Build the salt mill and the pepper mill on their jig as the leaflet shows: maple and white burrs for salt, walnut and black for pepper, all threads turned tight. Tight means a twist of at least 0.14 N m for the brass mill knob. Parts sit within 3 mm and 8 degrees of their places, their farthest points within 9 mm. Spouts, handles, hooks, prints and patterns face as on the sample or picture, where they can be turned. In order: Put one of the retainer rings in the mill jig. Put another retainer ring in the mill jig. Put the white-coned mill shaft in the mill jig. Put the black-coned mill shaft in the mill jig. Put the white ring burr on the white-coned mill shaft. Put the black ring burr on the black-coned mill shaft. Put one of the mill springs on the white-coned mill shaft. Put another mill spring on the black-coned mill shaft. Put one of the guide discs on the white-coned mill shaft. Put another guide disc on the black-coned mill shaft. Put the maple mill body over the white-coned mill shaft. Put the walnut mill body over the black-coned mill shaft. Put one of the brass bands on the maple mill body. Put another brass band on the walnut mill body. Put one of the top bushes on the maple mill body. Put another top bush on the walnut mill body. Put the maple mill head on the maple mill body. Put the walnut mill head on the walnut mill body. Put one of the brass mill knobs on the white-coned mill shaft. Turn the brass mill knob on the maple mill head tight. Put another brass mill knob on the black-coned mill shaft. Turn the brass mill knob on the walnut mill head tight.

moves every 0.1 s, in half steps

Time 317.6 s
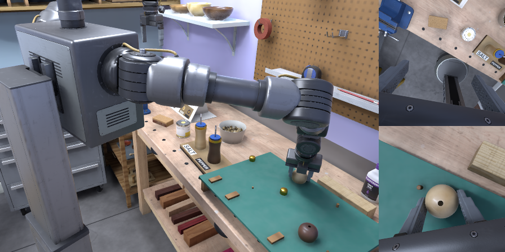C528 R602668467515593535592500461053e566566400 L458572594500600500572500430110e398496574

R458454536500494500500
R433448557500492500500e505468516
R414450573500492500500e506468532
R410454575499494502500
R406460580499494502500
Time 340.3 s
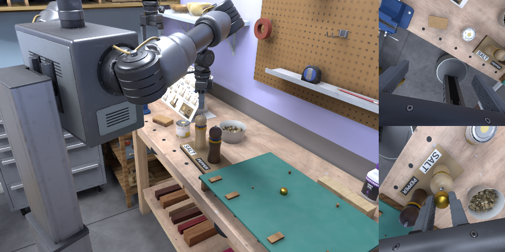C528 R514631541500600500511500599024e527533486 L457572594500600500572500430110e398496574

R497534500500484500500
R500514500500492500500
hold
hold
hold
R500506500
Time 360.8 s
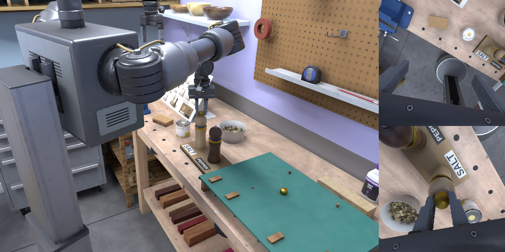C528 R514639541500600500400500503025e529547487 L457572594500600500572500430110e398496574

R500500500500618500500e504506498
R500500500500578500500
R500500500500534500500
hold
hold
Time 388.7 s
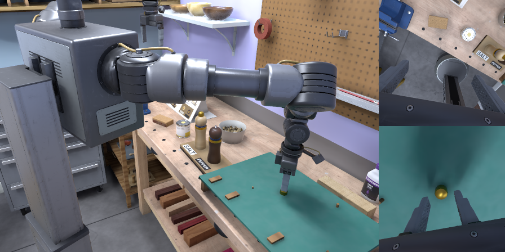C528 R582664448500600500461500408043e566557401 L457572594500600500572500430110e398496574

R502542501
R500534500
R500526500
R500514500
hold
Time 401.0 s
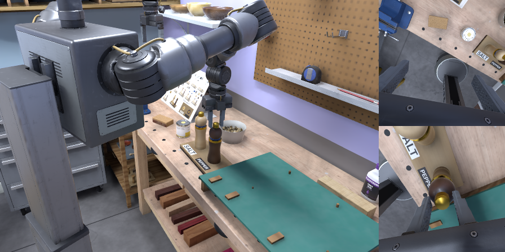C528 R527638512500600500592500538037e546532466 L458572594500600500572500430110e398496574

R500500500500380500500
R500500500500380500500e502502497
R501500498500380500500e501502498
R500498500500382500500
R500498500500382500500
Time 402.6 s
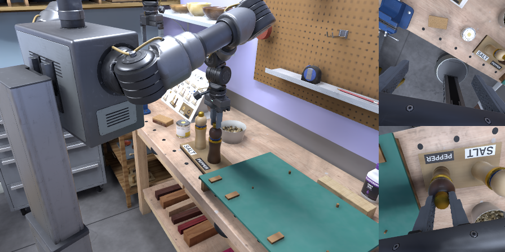C528 R527638512500600500448500585025e544529467 L458572594500600500572500430110e398496574

hold
R500500500500544500500
R500500500500588500500e508514496
R500500500500616500500
R500500500500616500500
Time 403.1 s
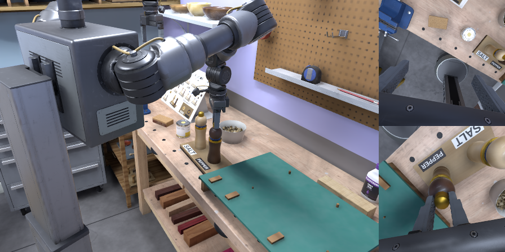C528 R527638512500600500501500600025e546531466 L458572594500600500572500430110e398496574

R500500500500616500500
R500500500500618500500
R500500500500618500500e510520493
R498500499500618500500
R498500499500618500500
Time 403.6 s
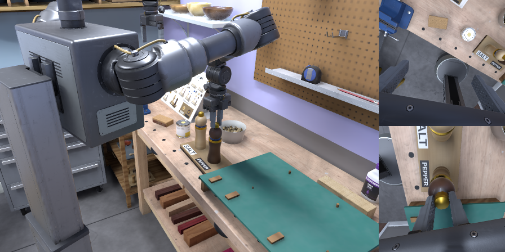C528 R528638512501600500584500555025e549536465 L458572594500600500572500430110e398496574

R498500499500618500500
R500500500502618501500e506516495
R500500500502618501500
R500500500502616501500
R500500500500618500500
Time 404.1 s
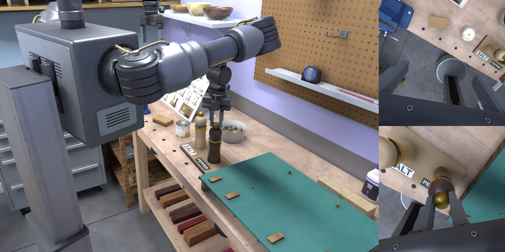C528 R528638512500600500592500461025e551541463 L458572594500600500572500430110e398496574

R500500500500618500500
R498500499500618500500
R498500499500618500500e500500500
R498500499500620500500
R500500500500618500500e499500502
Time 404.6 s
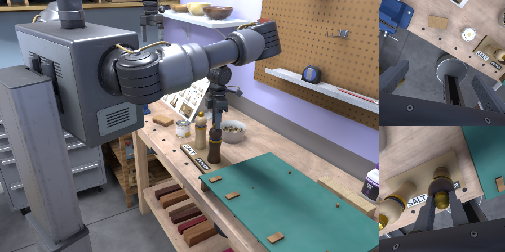C528 R528638512500600499518499402025e551544463 L458572594500600500572500430110e398496574

R500500500500616500500e500498500
R500500500500616500500e500496500
R500500500501618498500
R500500500501618498500e500498500
R500500500500618500500
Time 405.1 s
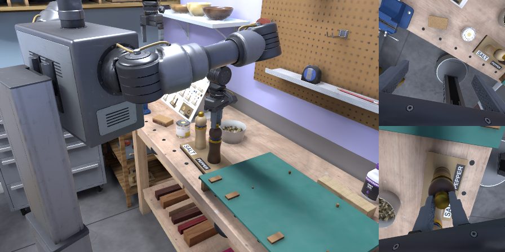C528 R528638512500600499428500430025e552545462 L458572594500600500572500430110e398496574

R500500500500618500500e501498498
R500500500501616498500e501496498
R500500500501618498500e501496498
R500500500501618498500
R500500500500618500500e502514497
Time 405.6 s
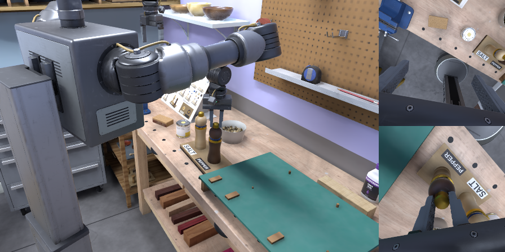C528 R527638512500600500402500520025e552545462 L457572594500600500572500430110e398496574

R502500501500612500500e500506500
R500500500500574500500
R500500500501532498500
hold
hold
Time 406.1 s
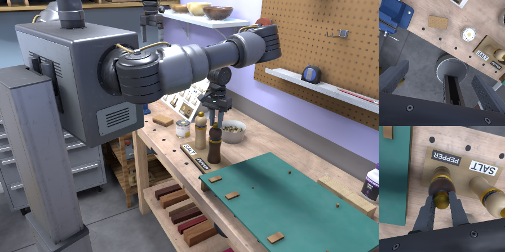C528 R527638512500600500419500559025e552546462 L457572594500600500572500430110e398496574

R500500500500500500512
hold
hold
hold
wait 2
R500500500500456500500
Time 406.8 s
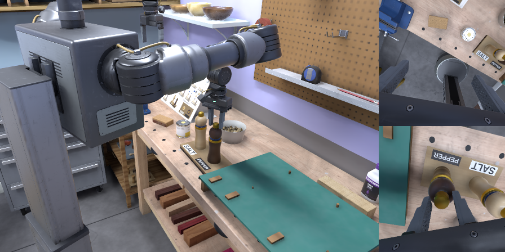C528 R528638512500600500419500559037e552546462 L458572594500600500572500430110e398496574

R500500500500414500500e494480505
R500500500500386500500
R500498500500384500500
R498498499500382500500
R500498500500382500500e494478505
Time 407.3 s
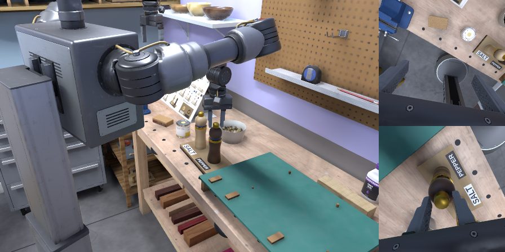C528 R527639512500600500402500479037e551542463 L457572594500600500572500430110e398496573

R500500500500382500500
R500500500500384500500
R500500500500384500500e490476507
R500498500500382500500
R501500498500380500500
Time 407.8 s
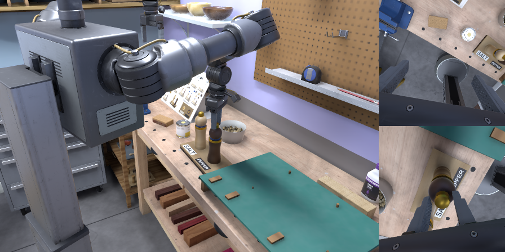C528 R528639512500600500464500407037e549536465 L458572594500600500572500430110e398496574

R498500499500382500500e491480506
R500500500500384500500
R500500500500382500500
R500498500500384500500e497494500
R500500500500382500500
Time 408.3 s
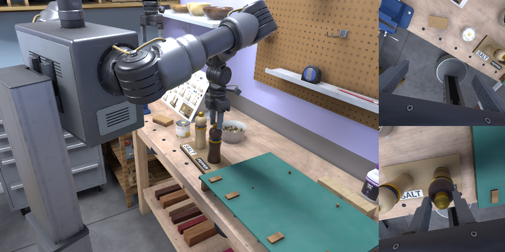C528 R528639512500600500558500418037e547532466 L458572594500600500572500430110e398496574

R500500500500384500500e500500500
R501500498500382500500
R498498499500382500500e505506496
R500498500500382500500
R500500500500382500500
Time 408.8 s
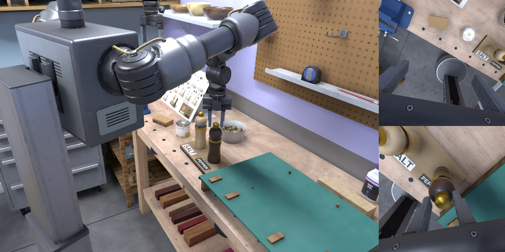C528 R527638512500600500600500502037e547533466 L458572594500600500572500430110e398496574

R500500500500382500500e500500500
R498500499500382500500
R500500500500382500500e505508496
R502500501500382500500
R500500500500382500500
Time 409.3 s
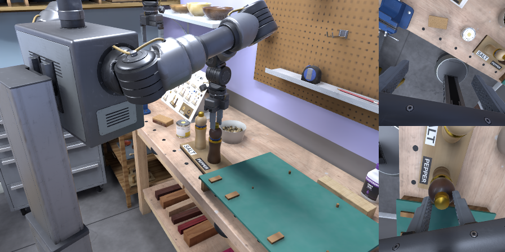C528 R528639512500600500554500584037e547532466 L458572594500600500572500430110e398496574

R500500500500382500500e501500498
R498498499500382500500
R500500500500382500500
R501498498500390500500
R501500498498426499500
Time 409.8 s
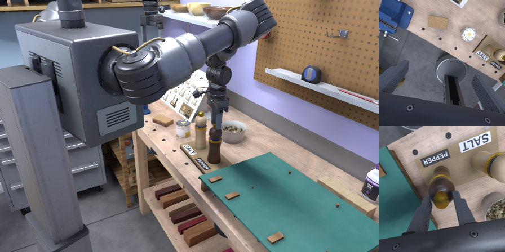C528 R528638512500600500460500592037e545530467 L458572594500600500572500430110e398496574

R498500499
R499500502500494500500
hold
hold
R501500498500500500463
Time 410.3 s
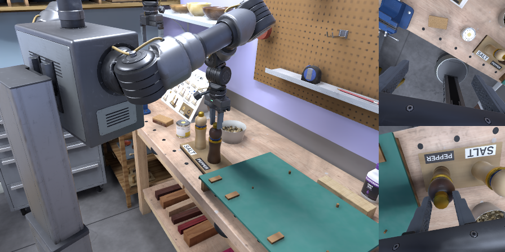C528 R528638512500600500448500585037e545529467 L458572594500600500572500430110e398496574

hold
hold
hold
hold
hold
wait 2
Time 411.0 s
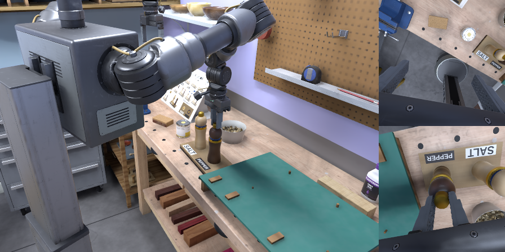C528 R528639512500600500448500585025e545529467 L458572594500600500572500430110e398496574

R498500499500544500500
R498500499500588500500
R500500500500616500500
R500500500502618501500
R500500500502618501500
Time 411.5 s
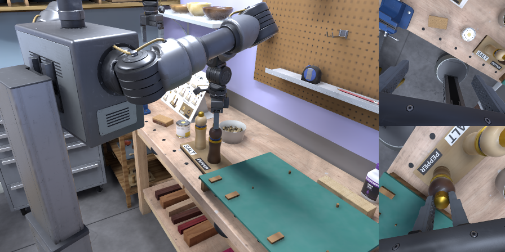C528 R528639512500600500511500599025e547534466 L458572594500600500572500430110e398496574

R500500500500616500500
R499500502500618500500
R499500502500620500500
R500500500501618498500e506516495
R500500500501616498500
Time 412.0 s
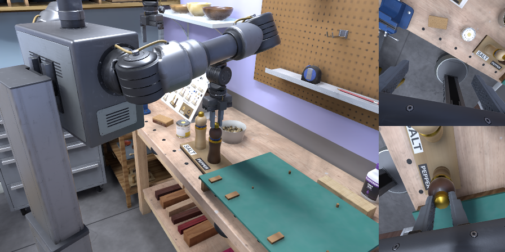C528 R528639512500600499593500538025e550539464 L458572594500600500572500430110e398496574

R498500499501618498500
R500500500500618500500
R500500500500618500500
R500500500500618500500
R500500500501620498500e500502500
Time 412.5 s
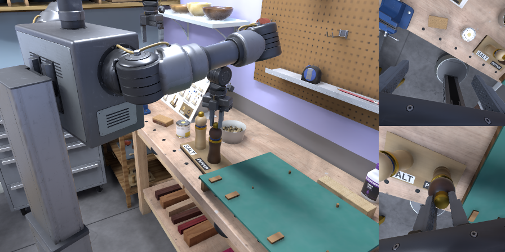C528 R528639512500600499583500444025e552545462 L458572594500600500572500430110e398496574

R500500500501618498500e500494500
R500500500501618498500
R500500500500616500500e499500502
R500500500500618500500e500498500
R500500500500618500500
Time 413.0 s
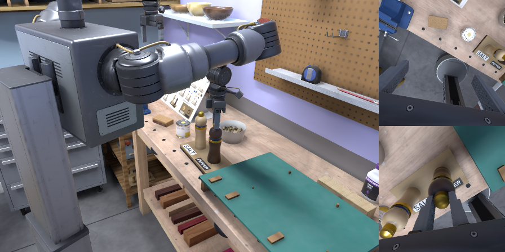C528 R528639512500600500499500400025e551544463 L458572594500600500572500430110e398496574

R500500500500618500500e501500498
R500500500500618500500e501496498
R500500500500618500500
R500500500500618500500e501500498
R500500500500618500500e501496498
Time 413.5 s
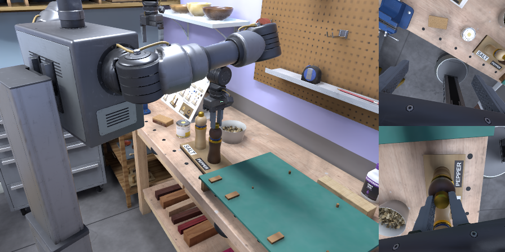C528 R528639512500600499416500445025e552545462 L458572594500600500572500430110e398496574

R500500500500618500500
R498500499501620498500e501500498
R500500500501618498500e501496498
R500500500500618500500e500498500
R500500500500610500500
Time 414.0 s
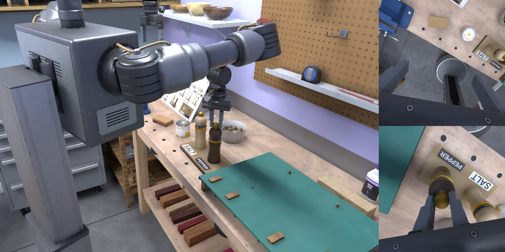C528 R528639512500600499408500540025e552545463 L457572594500600500572500430110e398496574

R500500500500576500500
hold
hold
hold
R500500500500500500512
hold
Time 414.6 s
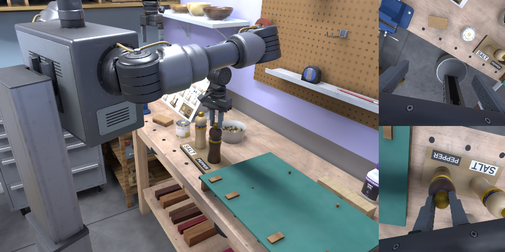C528 R528639512500600499420500560025e552547462 L457572594500600500572500430110e398496574

hold
hold
hold
hold
R498500499501456498500
R498500499500412500500e495480504
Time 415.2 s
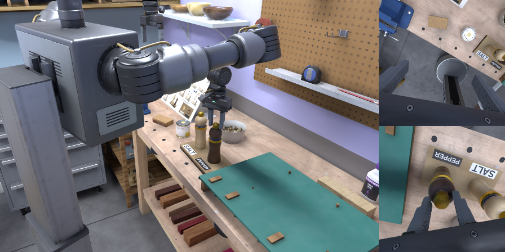C528 R528639512500600500411500546037e552546462 L458572594500600500572500430110e398496574

R500498500500384500500
R500498500500382500500
R500498500500384500500
R500500497500382500500e495478504
R500500500500384500500
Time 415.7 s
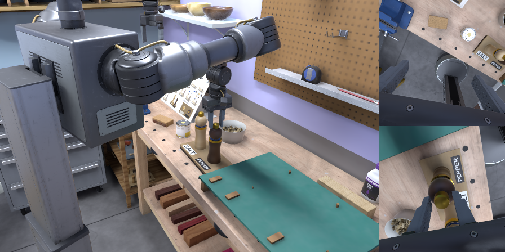C528 R527639512500600500408500461037e551541463 L457572594500600500572500430110e398496574

R500500500500382500500
R500500500500380500500e490476507
R500498500500382500500
R500500500500382500500
R500500500500382500500e490478507
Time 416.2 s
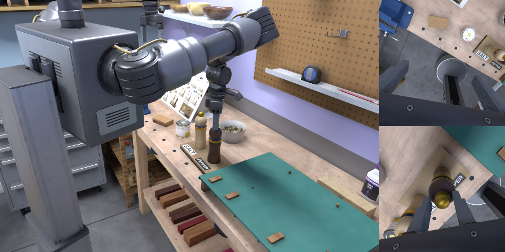C528 R528639512500600500492500400037e548536465 L457572594500600500572500430110e398496574

R500500500500382500500
R498498499500384500500
R498500499500384500500e497494500
R501500498500384500500
R500500500500382500500e501502498
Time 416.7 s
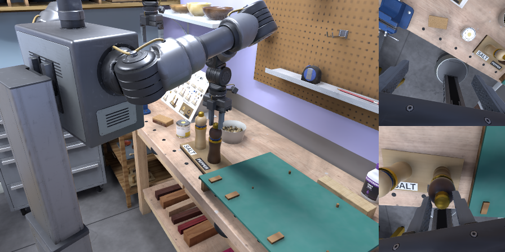C528 R528639512500600500578500437037e547533466 L457572594500600500572500430110e398496574

R500498500500382500500
R500500500500382500500e500498500
R500500500500382500500e501500498
R500500500500382500500
R500500500500382500500e505506496
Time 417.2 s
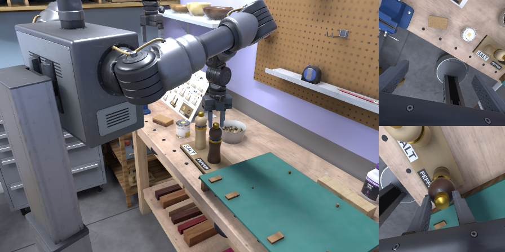C528 R528639512500600500595500530037e546532466 L458572594500600500572500430110e398496574

R500498500500382500500
R501500498500382500500e505506496
R501500498500382500500e501502498
R500500500500382500500
R500500500500382500500e500500500
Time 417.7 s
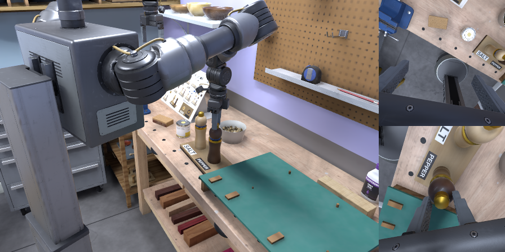C528 R528639512500600500527500596037e547532466 L458572594500600500572500430110e398496574

R498498499500382500500
R498500499500382500500
R500500500500390500500
R500500500500426500500
R500498500500466500500
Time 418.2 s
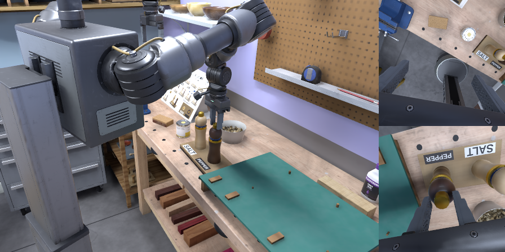C528 R528639512500600500449500586037e545530467 L458572594500600500572500430110e398496574

hold
R500500500
hold
R500500500500500500463
hold
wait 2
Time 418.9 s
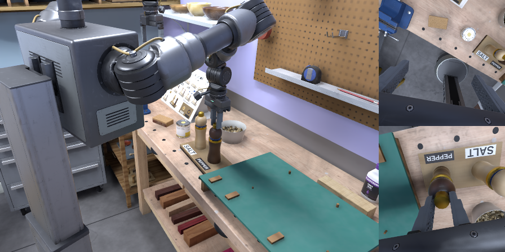C528 R528639512500600500448500585025e545530467 L458572594500600500572500430110e398496574

hold
hold
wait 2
R500500500500544500500
R500500500500588500500
R500500500500616500500
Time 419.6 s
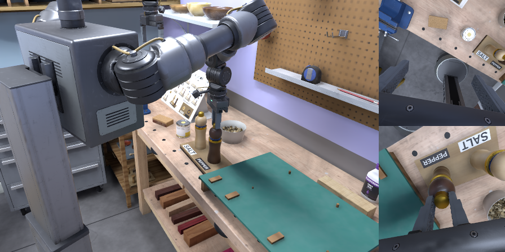C528 R528639512500600500481500598025e546531466 L457572594500600500572500430110e398496574

R500500500500618500500
R498500499500618500500
R498500499500618500500
R498500499500618500500
R500500500500618500500
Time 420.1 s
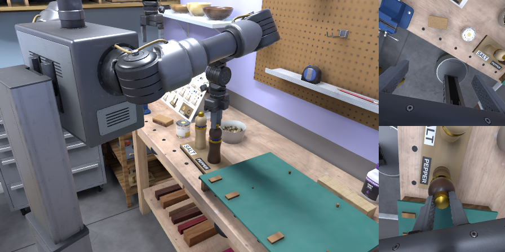C528 R528639512500600500572500570025e549537464 L458572594500600500572500430110e398496574

R500500500500618500500e506516495
R500500500500618500500
R498500499500618500500
R500500500500618500500
R500500500500616500500
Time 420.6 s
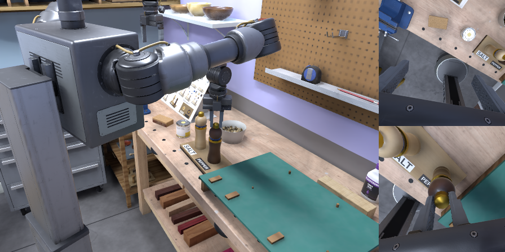C528 R528639512500600499598500479025e551542463 L458572594500600500572500430110e398496574

R500500500501618498500
R498500499501618498500e501504498
R498500499501618498500e500494500
R500500500500618500500
R500500500500620500500e499498502
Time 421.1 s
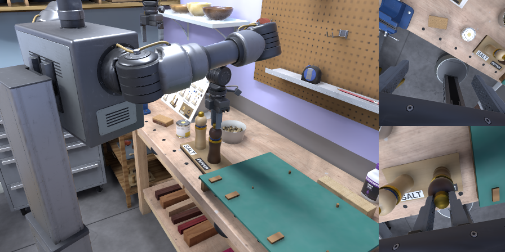C528 R528639512500600500537500407025e552545462 L457572594500600500572500430110e398496574

R500500500500618500500e500498500
R500500500500618500500
R500500500500618500500e500500500
R500500500500616500500e500496500
R500500500500616500500
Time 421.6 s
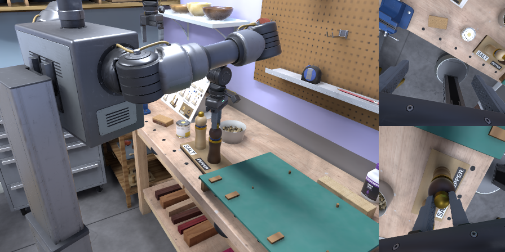C528 R528639512500600500443500418025e552544463 L458572594500600500572500430110e398496574

R500500500501618498500e501502498
R500500500500620500500e500498500
R500500500500618500500e500498500
R500500500500618500500e500496500
R500500500500618500500e500498500
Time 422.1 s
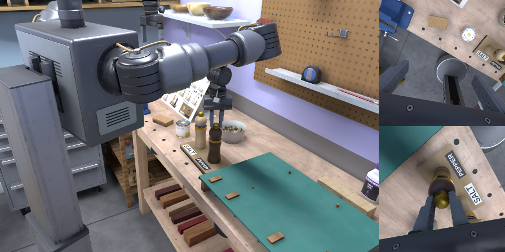C528 R528639512500600500400500502025e552545462 L458572594500600500572500430110e398496574

R500500500500618500500
R500500500500610500500e501512498
R500500500500576500500
R498500499500534500500
hold
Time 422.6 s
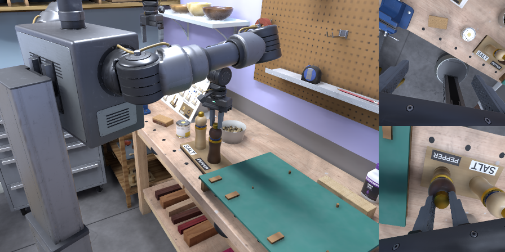C528 R528639512500600500420500560025e552546462 L458572594500600500572500430110e398496573

hold
hold
R500500500500500500512
hold
hold
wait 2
